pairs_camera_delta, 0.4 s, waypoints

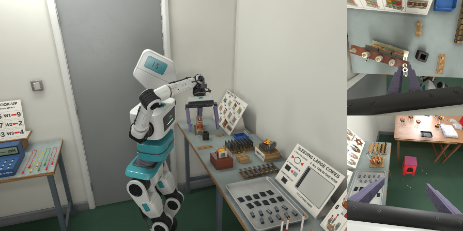R 153 63 1380, 10 95 -30, -99 8 -7, 128. L 217 -7 2264, 5 92 38, 42 32 -85, 15. Base. Camera 1060, -5 -92 -38

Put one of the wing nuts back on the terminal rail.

R: position x=+0 y=+0 z=+0 | L: position x=+1 y=+15 z=+6 rotation rx=+0.0 ry=+0.0 rz=+0.0 grip=-15 | base forward=+0 left=+0 turn_left=+0.0
